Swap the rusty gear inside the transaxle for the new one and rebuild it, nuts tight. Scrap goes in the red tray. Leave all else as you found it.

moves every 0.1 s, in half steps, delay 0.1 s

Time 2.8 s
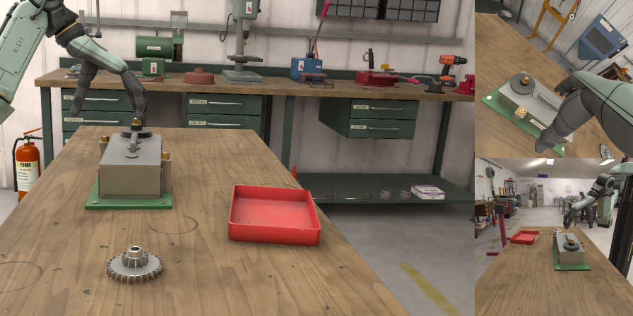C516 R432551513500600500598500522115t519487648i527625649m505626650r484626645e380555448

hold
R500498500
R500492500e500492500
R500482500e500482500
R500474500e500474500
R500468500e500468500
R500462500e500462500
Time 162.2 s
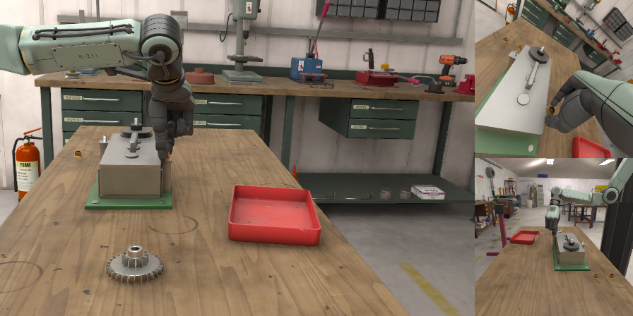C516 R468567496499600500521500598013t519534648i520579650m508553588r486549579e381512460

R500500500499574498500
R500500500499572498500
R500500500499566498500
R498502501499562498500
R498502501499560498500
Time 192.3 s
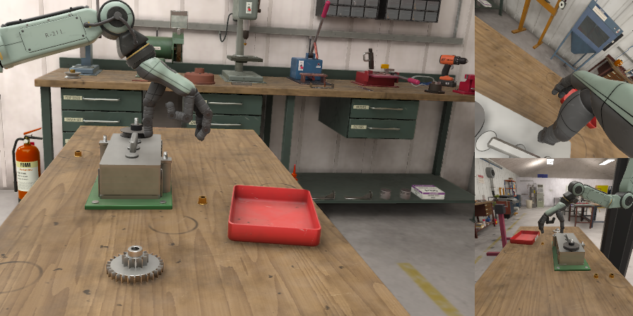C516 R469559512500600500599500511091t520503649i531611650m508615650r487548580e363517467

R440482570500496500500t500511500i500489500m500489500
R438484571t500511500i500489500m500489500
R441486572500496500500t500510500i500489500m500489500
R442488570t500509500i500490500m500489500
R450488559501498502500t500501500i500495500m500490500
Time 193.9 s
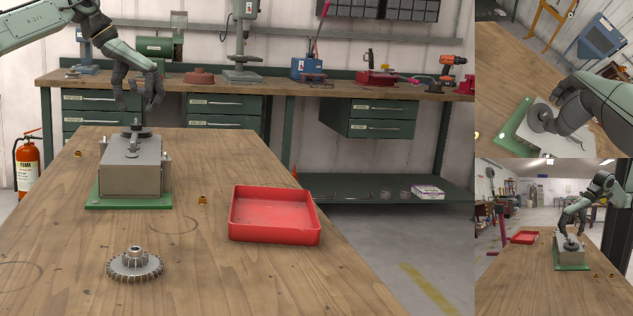C516 R442552542500600500599500516043t520525649i531587650m508587650r486548580e356518473

R498534501
R500534500
R500530500
R500524500
R500516500
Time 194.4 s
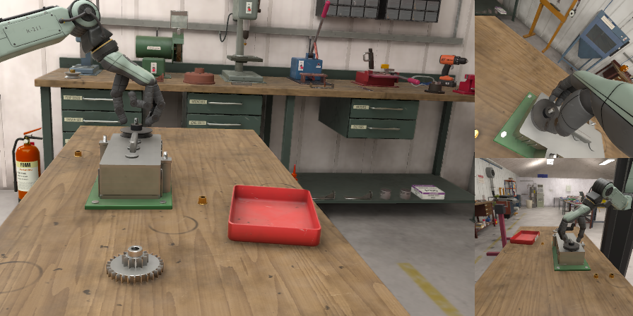C516 R442560542500600500599500516043t520525649i531587650m508587650r486548580e355518471

hold
hold
hold
Rt500502500i500499500m501498500
Rt500505500i500495500m501495500
Rm500495500
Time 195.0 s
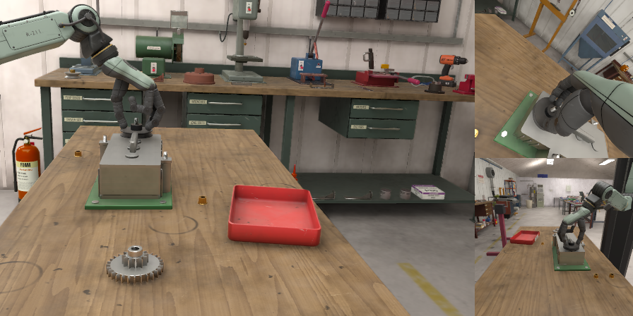C516 R442562542500600500599500516042t520526649i531586650m508587650r486548580e355518471

Rt500504500i500495500m500495500
Rt500504500i500495500m500495500
Rt500504500i500495500m500495500
Rt500504500i500495500m500495500
Rt500504500i500495500m500495500
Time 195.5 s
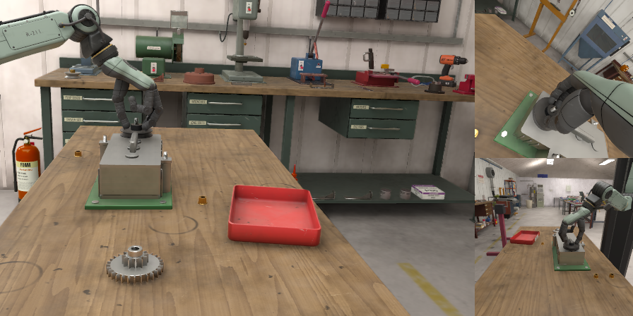C516 R442562542500600500599500516027t520532649i531578650m508578650r486548580e355518471

Rt500501500i500495500m500495500
Rt500506499i500498499m500498499
Rt501518494i499493497m499493496r500500497
Rt503529490i498488496m499488494r500500496
Rt503531488i498486495m499486493
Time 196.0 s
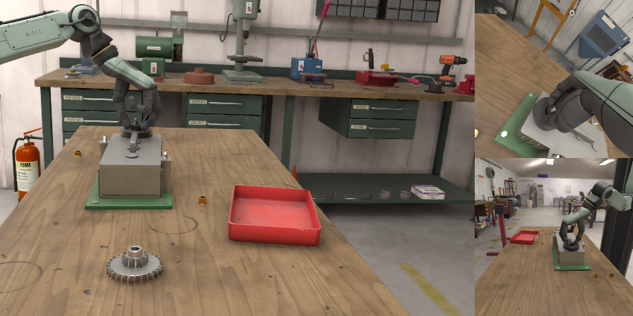C516 R442562542500600500599500516020t520536648i531575650m508575649r486548578e355518471

R500500500t503530489i497485495m499485494r500500497
Rr500500497
R500494500r500500497
R500486500i498485495m500486494r500501497
R500478500r500501497
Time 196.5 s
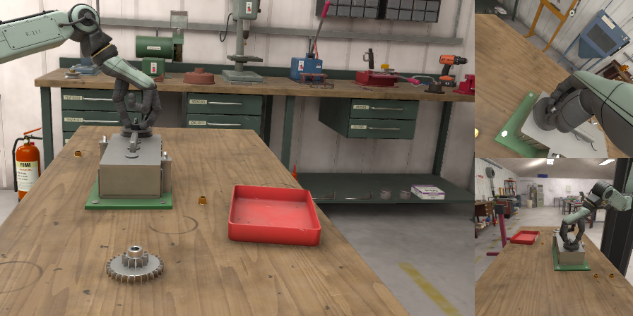C516 R442562542500600500599500516019t520537648i530575650m507574649r486549573e355518471

R500470500
R500460500t502529489r500501497
R500456500
R500464500
R500474500r500502498
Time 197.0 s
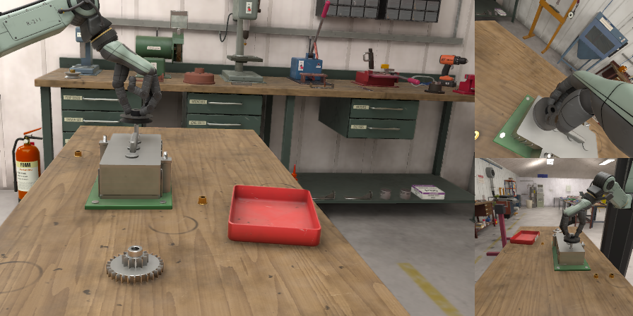C516 R442552542500600500599500516019t520537648i531574650m507575649r486550569e356518472

R500486500
hold
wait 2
R499494504
R498488509
R496486524
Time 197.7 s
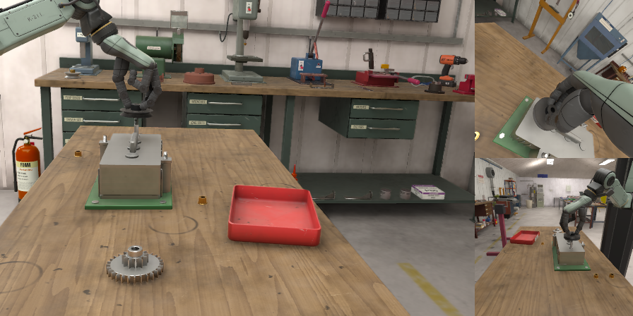C516 R442550542500600500599500516019t520537648i531574650m507575649r486552567e357518473

R494488539
R493490558
R489494573
R487502580
R489512580
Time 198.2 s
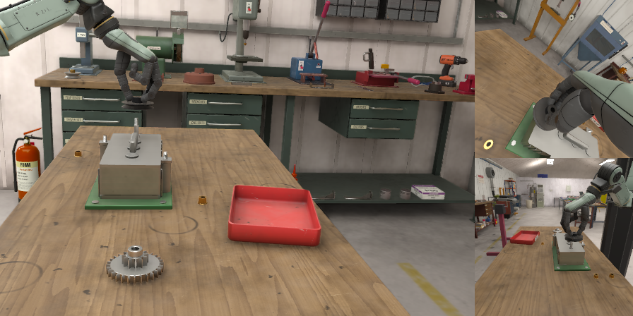C516 R440547555500600500599500516019t520537648i531574650m507575649r486552567e360515481

R488534572
R491554558
R493570541
R495578528
R496584518
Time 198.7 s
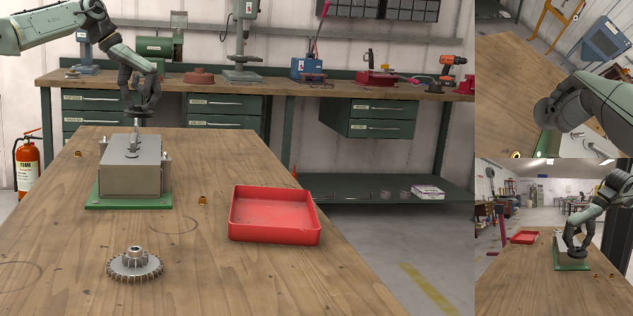C516 R437558573500600499599500515019t520537648i531574650m507575649r486552567e363512492

R499582511
R499572504
R499558502502498499500
R500544500
R499532498
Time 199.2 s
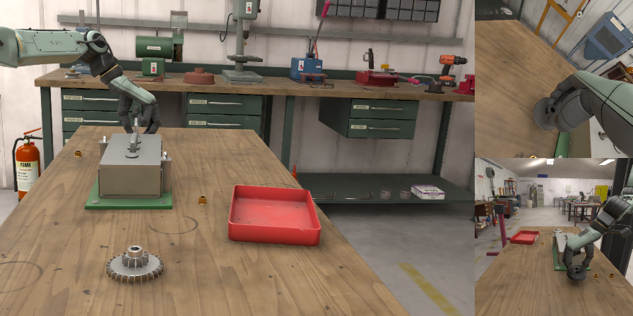C516 R437578576500600499599501516019t520537648i531574650m507575649r486552567e363511494

R499522498
R499516498
R500508500
hold
hold
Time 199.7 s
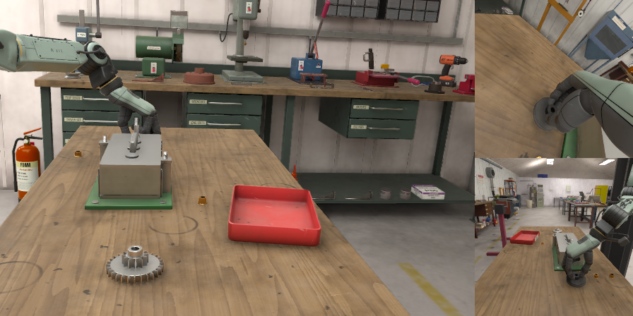C516 R437585576500600500599500516019t520537648i531574650m507575649r486552567e364511494

hold
Rt501515496i499492498m500493497
Rt500501500i500499500m500499500
Rt500499500i500501500m500501500
hold
Rt500500499i500501499m500501499
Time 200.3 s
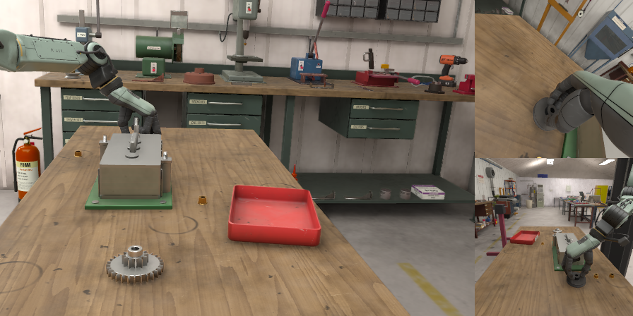C516 R437584576500600500599500516023t519534649i531576650m507576650r486552567e364511494

Ri500501500
Rt500496500i500505500m500505500r500500501
Rt500492500i499509500m500510500r500498505
Rt500491500i499509500m500510500r500499506
Rt500495500m501505500r500499506
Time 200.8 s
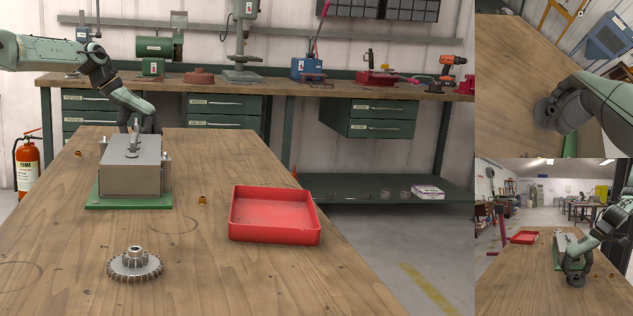C516 R437584576500600500599500516036t519529648i531583650m507584649r486551570e364511494

Rr500499506
Rr500498505
Rr500498505
R500498500
hold
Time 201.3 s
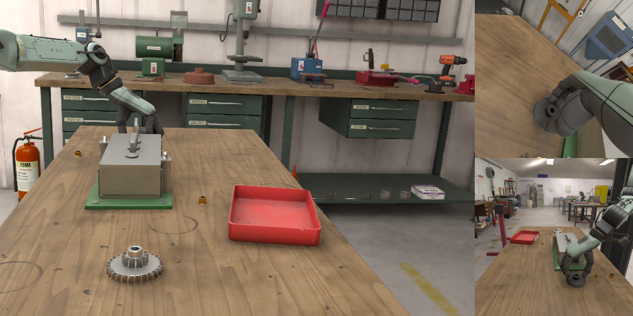C516 R437584576500600500599500516042t519525648i530586650m508587649r486548579e364511494

R500496500
R499492498
R499482498
R499464498
R499440498
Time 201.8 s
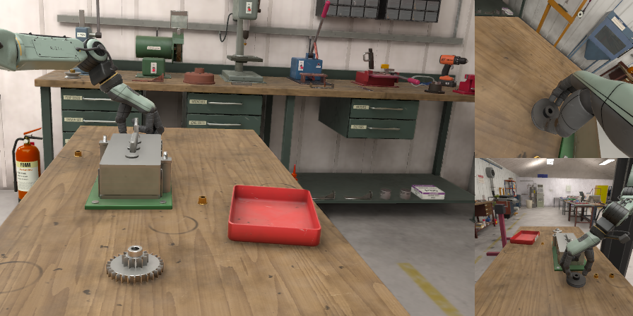C516 R436581576500600500599500516042t519525648i530586650m508587649r486548580e363511493

R503422487499500498500
R505410472
R507412450499502498500
R512424428501502496500
R513446411
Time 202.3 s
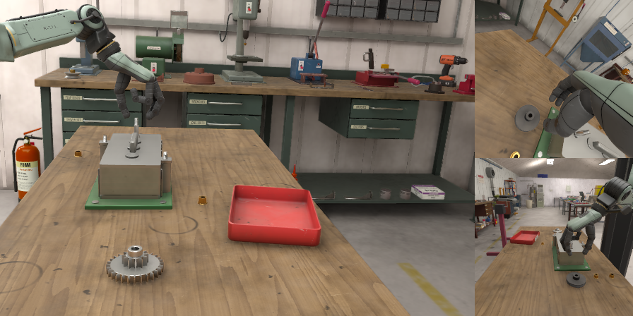C516 R438557565503600501599497516042t519525648i530586650m508587649r486548580e360515485

R514464401499500498500
R515480394
R516494390498500499500
R516502392499500496500
R517506394
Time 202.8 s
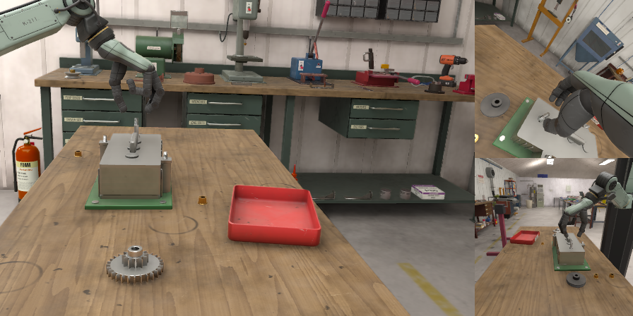C516 R442552540504600501599496516042t519525648i530586650m508587649r486548580e354518471

R514510401
R512516414499502498500
R508520438
R505520465498500499500
R502514485
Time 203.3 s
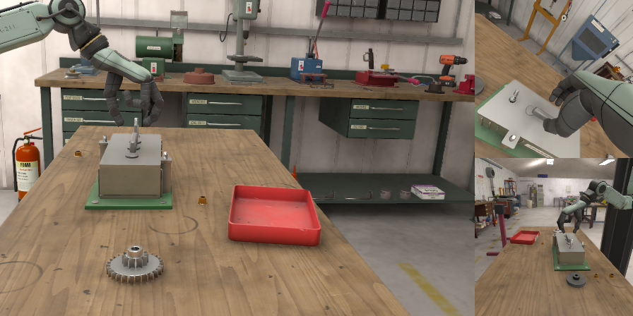C516 R446556518506600502599494516042t519525648i530586650m508587649r486548580e345520460

R501508496499500498500
hold
hold
hold
R499508498t500502500i500497500m500497500
R501516498t500504500i500496500m500496500
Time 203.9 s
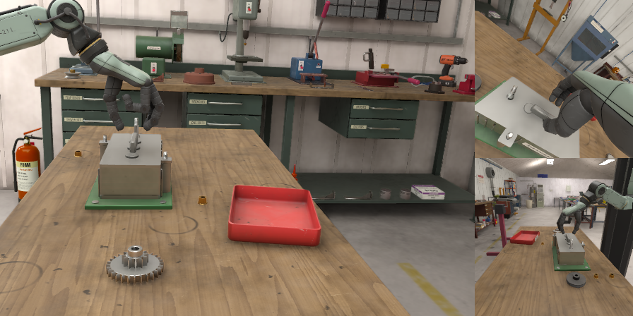C516 R446557516507600502598493516042t519525648i530586650m508587649r486548580e344520459

R501526498i500496500m500496500
R499532498t500503500
R499530498t500502500
R500520500t501512498i500494499m499494499r500500497
R500510500t500500501i500499500m500500501r501500500
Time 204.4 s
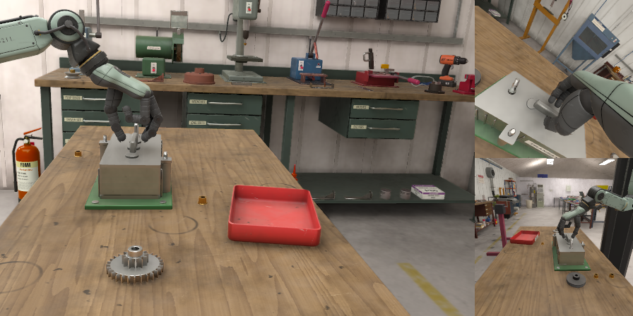C516 R446564516507600501599493516033t520530648i530582650m508582649r486548580e343520458

Rt500505499i500497499m500497499r500500499
Rt499495501i500503500m500503500r500500502
Rm500502500
Rt500498501i500501501m500500501
Rt500504501i500498501m500496501
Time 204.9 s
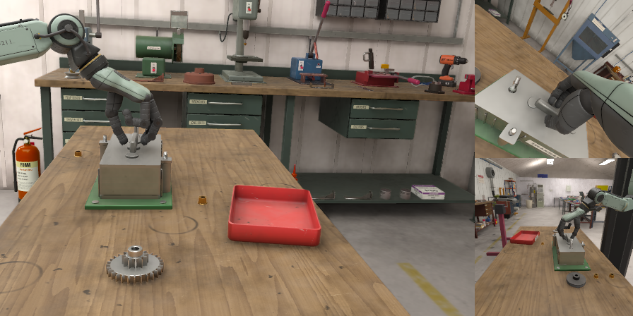C516 R446566516507600501599493516030t519532648i530581649m508581649r487548580e342520458

Rt500505500
Rt500505500i500495500m500495500
Rt500505500i500495500m500494500
Ri500495500m500494500
Rt500504500i500495500m500494500
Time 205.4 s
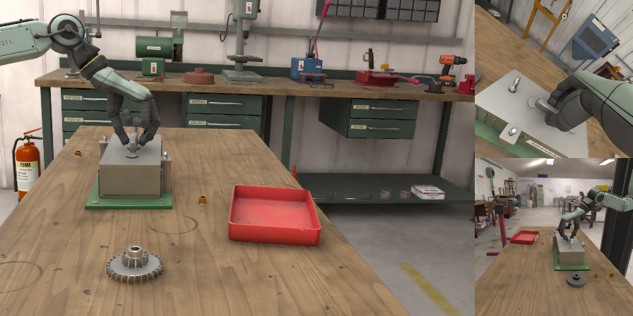C516 R446566516507600501599493516019t520538649i530576650m508575650r487548580e342520458

Rt500505500i500494500m500494500
Rt500505500i500494500m500499500
Rt500500499i500494500m500500499
Rt500508497i500496498m500494497r500500499
Rt502521493i498491496m499487495r500500497
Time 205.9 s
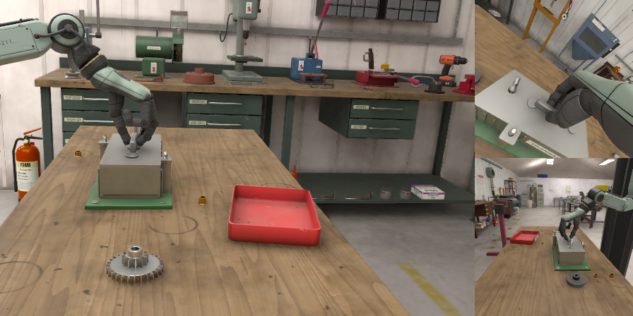C516 R446565516507600501598493516011t520541649i531570651m508571651r487548580e342520458

Rt504533486i497485493m499483492r500500496
Rt504535484i497484493m498482491r500500496
Rt504534485r500500496
Ri497484493r500500497
Rr500500497
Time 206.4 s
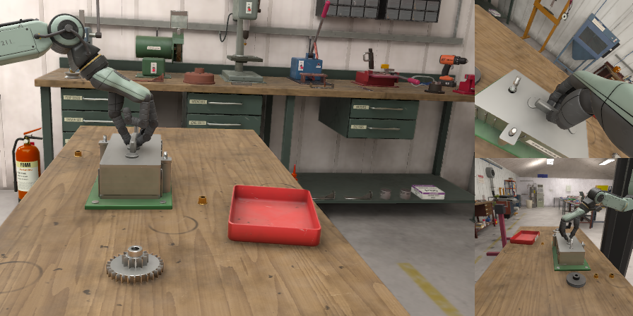C516 R446566516507600501598493516007t519543648i531569650m507569650r487548575e342520458

R500492500r500501497
R500484500
R500476500i497483493m501482491r500501497
R500470500
R500466500
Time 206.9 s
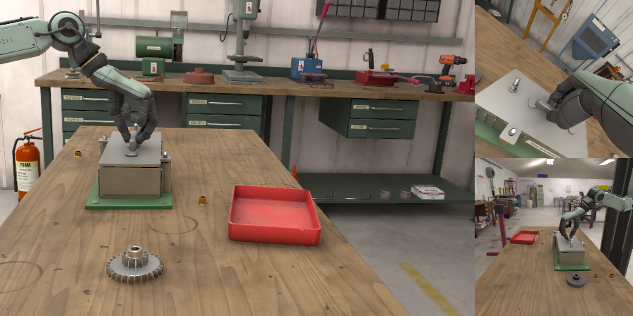C516 R446564516506600501599493516007t519543648i530569650m507569650r487549570e343520458

R500458500r500501498
R500452500
R500452500
R500460500
R498468501
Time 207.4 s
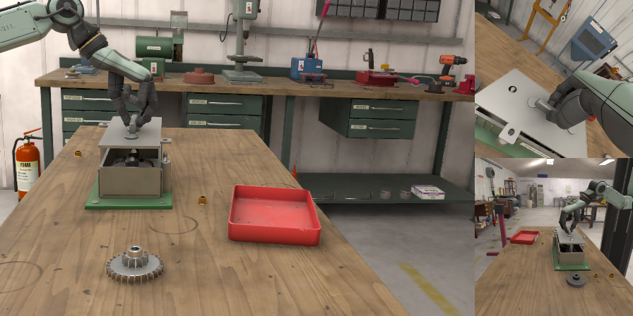C516 R446554516507600501598493516007t520543648i530569650m509569650r487551567e344520459

R498480499
hold
R500496500
hold
R500494500
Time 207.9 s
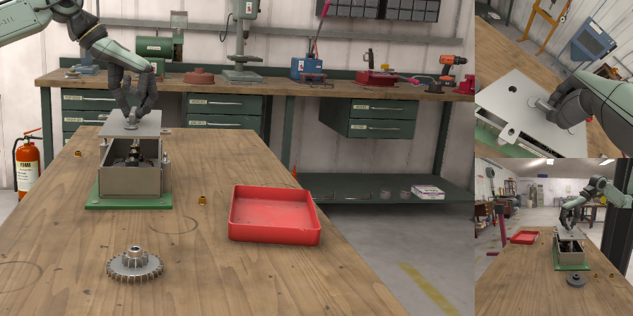C516 R446550516507600501599493516007t520543648i530569650m509569650r487551567e345520460

R504490501
R511484503
R526482512
R543482520
R563486526498500501500
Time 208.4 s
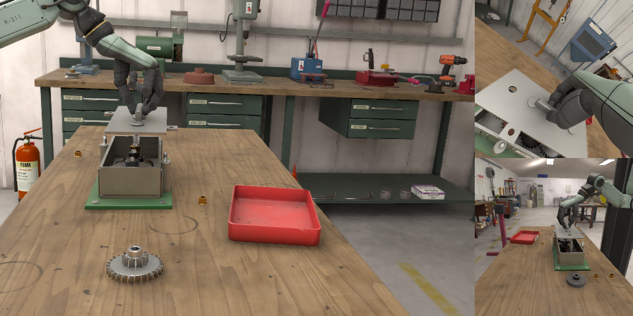C516 R450548518507600501598493516007t520543648i530569650m509569650r487551567e348520462

R577488531
R584490533
R584494533
R584502533
R582510534
